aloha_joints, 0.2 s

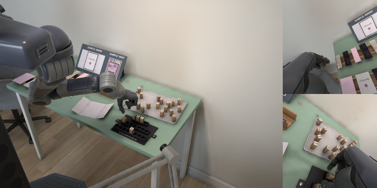R joints -58 41 118 125 -8 -77 -52, 352 -340 76, 0 0 -100, 92 -39 -1, 14, tips 15 26 124, 15 67 126, 6 43 74, -10 40 66, -21 39 59. L joints 70 72 -52 111 65 -98 24, 455 330 321, 0 0 -100, -100 0 0, 96, tips 15 12 123, 21 -106 124, 4 -106 125, -13 -107 122, -28 -104 102. Torso joints 500. Base. Camera -504 -684 801, 78 25 -57, 30 -95 0
[1.228, 1.260, -0.907, 1.936, 1.140, -1.712, 0.418, 1.00, 0.015, 0.012, 0.123, 0.021, -0.106, 0.124, 0.004, -0.106, 0.125, -0.013, -0.107, 0.122, -0.028, -0.104, 0.102, -1.013, 0.724, 2.056, 2.178, -0.134, -1.343, -0.911, 0.15, 0.015, 0.026, 0.124, 0.015, 0.067, 0.126, 0.006, 0.043, 0.074, -0.010, 0.040, 0.066, -0.021, 0.039, 0.059, 0.500, 0.000, 0.000, 0.000]

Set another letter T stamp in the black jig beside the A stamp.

[1.228, 1.260, -0.907, 1.936, 1.140, -1.712, 0.419, 1.00, 0.015, 0.012, 0.123, 0.021, -0.106, 0.124, 0.004, -0.106, 0.125, -0.013, -0.107, 0.122, -0.028, -0.104, 0.102, -1.004, 0.847, 1.964, 2.115, -0.356, -1.165, -0.717, 0.15, 0.015, 0.026, 0.124, 0.015, 0.067, 0.126, 0.006, 0.044, 0.074, -0.010, 0.040, 0.066, -0.021, 0.039, 0.059, 0.500, 0.000, 0.000, 0.000]
